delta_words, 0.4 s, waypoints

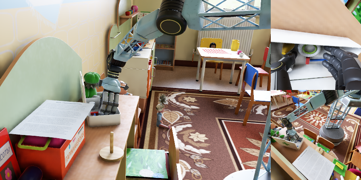R -140 590 1304, -21 95 -24, 37 -15 -92, 86, tips 0 -75 176, 30 34 178, 0 34 178, -30 34 178. Camera 628, 1 34 94, 100 -4 0

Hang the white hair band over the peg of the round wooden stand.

R right 1 down 3 near 1 tipnear 1 close 7t500508498i500492501m500500500r500499500
